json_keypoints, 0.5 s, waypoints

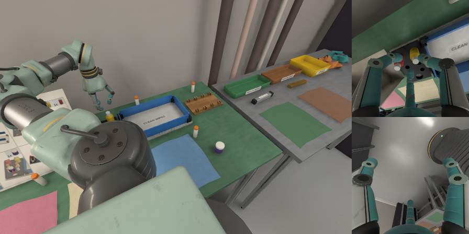R 264 -536 341, 0 0 -100, 0 100 0, 142, tips 0 -82 147, 71 41 147, -71 41 147. L 29 734 138, 0 0 -100, 100 8 0, 39, tips 0 27 146, 24 -14 146, -23 -14 147. Base. Head 62 45. Camera 60 73 620, 33 62 -71, 88 -47 0
{"right": {"points": [264.7, -536.0, 461.0, 264.5, -617.0, 341.0, 264.4, -454.9, 341.0], "thumb": [0.0, -81.8, 146.7], "index": [70.7, 40.8, 146.7], "middle": [-70.7, 40.8, 146.7]}, "left": {"points": [29.2, 734.4, 257.8, 58.3, 736.3, 137.7, -0.1, 731.8, 137.8], "thumb": [0.0, 27.0, 146.4], "index": [23.9, -13.8, 146.2], "middle": [-23.4, -13.9, 146.5]}, "base": [0.0, 0.0, 0.000], "head": [1.081, 0.784]}

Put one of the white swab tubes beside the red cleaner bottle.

{"right": {"points": [265.4, -535.5, 460.7, 265.1, -616.6, 340.8, 265.0, -454.5, 340.7]}, "left": {"points": [190.7, 802.0, 229.9, 218.9, 793.7, 109.9, 162.2, 809.4, 109.9], "thumb": [0.0, 27.3, 146.4], "index": [23.7, -13.9, 146.1], "middle": [-23.5, -14.1, 146.5]}, "base": [0.1, 0.1, 0.000]}
